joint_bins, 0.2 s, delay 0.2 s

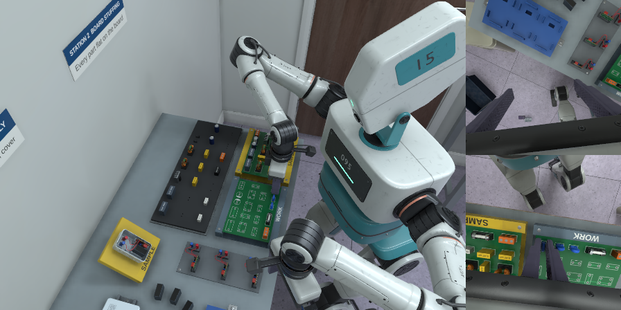R joints 118 40 -108 139 -75 75 -51, 272 -134 28, 0 0 -100, 57 82 0, 12. L joints 127 48 -102 97 -64 102 -131, 436 251 190, 0 0 -100, 0 -100 0, 128. Torso joints 256. Base. Camera 659 508 1040, -23 -62 -75, -94 34 0

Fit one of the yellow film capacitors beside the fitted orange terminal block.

132 130 134 126 137 133 125 23 128 128 128 128 128 128 128 255 128 128 128 128
